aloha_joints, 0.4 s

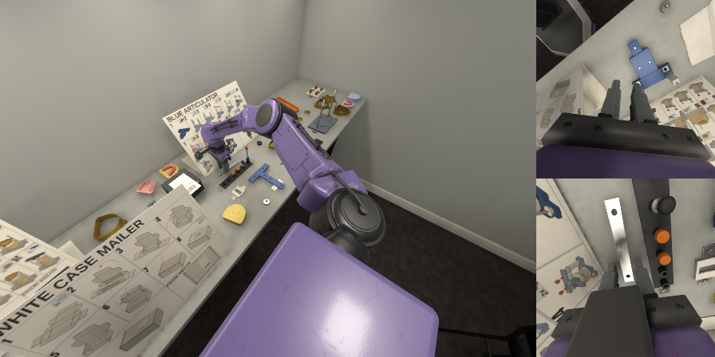R joints 101 33 33 56 -30 -67 120, 612 -389 25, 0 0 -100, -99 12 0, 29. L joints 150 91 37 120 -47 -120 26, 400 400 212, 0 0 -100, 69 72 0, 20. Torso joints 814. Base. Head -53 52. Camera 96 -60 673, 37 -49 -79, -80 -60 0
[2.625, 1.594, 0.647, 2.092, -0.813, -2.091, 0.462, 0.22, 1.756, 0.582, 0.579, 0.977, -0.523, -1.162, 2.095, 0.31, 0.814, 0.000, 0.000, 0.000, -0.924, 0.905]

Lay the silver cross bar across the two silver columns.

[2.624, 1.593, 0.647, 2.092, -0.813, -2.090, 0.461, 0.22, 1.726, 0.573, 0.581, 0.955, -0.523, -1.140, 2.080, 0.31, 0.814, 0.000, 0.000, 0.000, -0.924, 0.905]
